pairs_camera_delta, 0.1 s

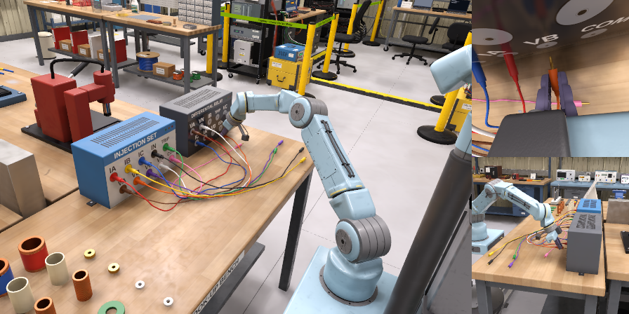R -55 -97 1495, -49 60 64, 51 -40 76, 11. Camera 1596, 6 -87 -50

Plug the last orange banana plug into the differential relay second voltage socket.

position x=-7 y=-2 z=+4 rotation rx=+0.4 ry=-0.2 rz=-0.4 grip=-11
